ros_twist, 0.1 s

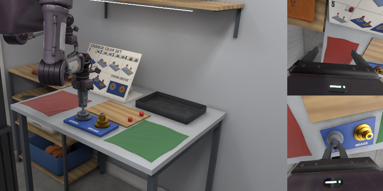R 324 -112 102, 0 0 -100, -25 -97 0, 24. L 590 212 231, 0 0 -100, 0 -100 0, 110. Base. Camera -752 -1012 674, 83 44 -36, 48 -87 5

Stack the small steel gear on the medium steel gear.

right_twist: {linear: {x: 0.004, y: -0.003, z: -0.045}, angular: {x: 0.00, y: 0.00, z: 0.00}}
right_gripper: {position: 0.012}
left_twist: {linear: {x: 0.000, y: 0.000, z: 0.000}, angular: {x: 0.00, y: 0.00, z: 0.00}}
left_gripper: {position: 0.110}
cmd_vel: {linear: {x: 0.000, y: 0.000}, angular: {z: 0.00}}
